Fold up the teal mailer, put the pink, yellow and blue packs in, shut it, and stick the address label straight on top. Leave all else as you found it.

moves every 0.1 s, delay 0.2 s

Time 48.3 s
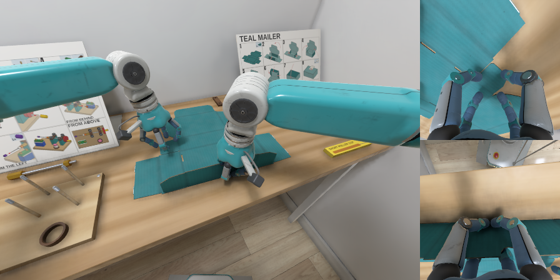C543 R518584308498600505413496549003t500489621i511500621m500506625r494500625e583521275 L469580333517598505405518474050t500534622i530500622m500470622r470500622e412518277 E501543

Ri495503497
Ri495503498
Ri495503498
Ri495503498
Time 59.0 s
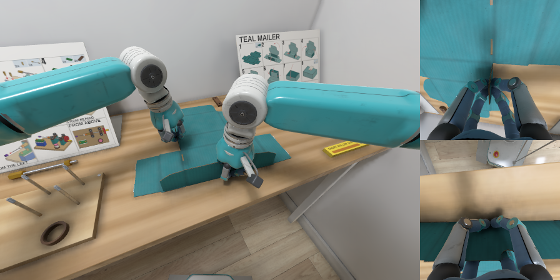C543 R517585309498600506413495549002t500490620i511500621m500505625r495500625e583522276 L477577337512597521453525415004t500511622i506500623m500493623r490500623e420525274 E501543

L500500502
L500501503
Li487500492
Li486500492m500512493r512500493
Lt500495497i485500491m500514492r514500492
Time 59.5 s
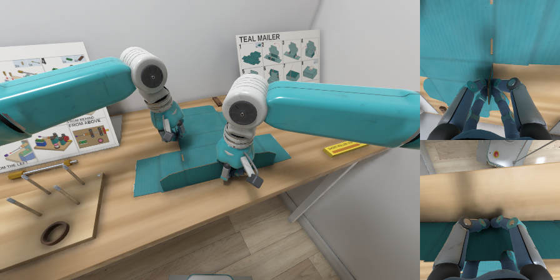C543 R517585309498600506413495549002t500490620i511500621m500505625r495500625e583522276 L477577337512597521453525415003t500510622i507500623m500493623r491500623e420525274 E501543

Lt500494496i483500489m500516490r515500490
L500499500500500501500r516500490
L502497495501499502500
L503495491501499502500t500496498i485500491m500514492r513500492
L504496489501500502500t500497499i487500492m500512493r512500494
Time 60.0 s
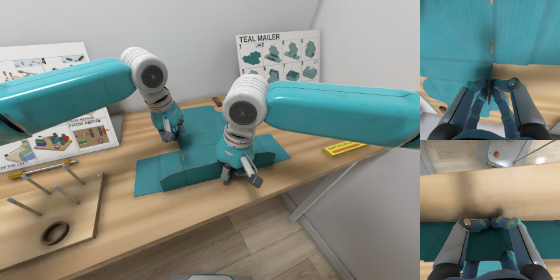C543 R517585309498600506413495549002t500490620i511500621m500505625r495500625e583522276 L477577337511597522453524415002t500509621i506500623m500493623r491500623e420525274 E501543

L504498488501500502500t500496498i485500491m500514492r513500493
L504499488500500502500t500495497i483500489m500516490r514500492
L504501487500500502500t500494496m500517489r515500491
L505503487500500502500
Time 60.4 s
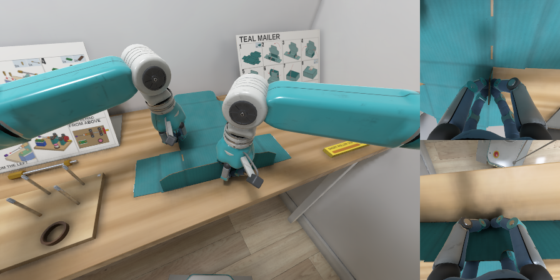C543 R517585309498600506413495549002t500490620i511500621m500505625r495500625e583522276 L478575333507597525453525415003t500509621i506500623m500493623r491500622e419526272 E501543

L505504487500500502500
L505506487500500502500t500495497
L504508487500500502500
L504510488500500503500
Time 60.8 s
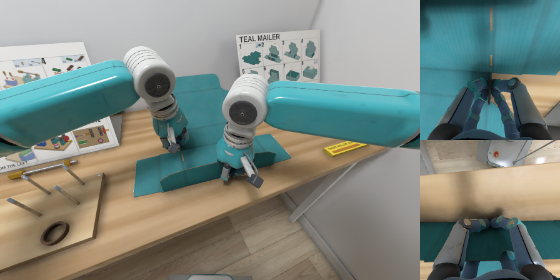C543 R517585309498600506413495549002t500490620i511500621m500505625r495500625e583522276 L479576328504596527453525416002t500509621i506500623m500493623r492500622e420528271 E501543

L504512490500500503500
L503513491500500502500
L501511494500500501500t500495498i482499488r514499492
L500507498
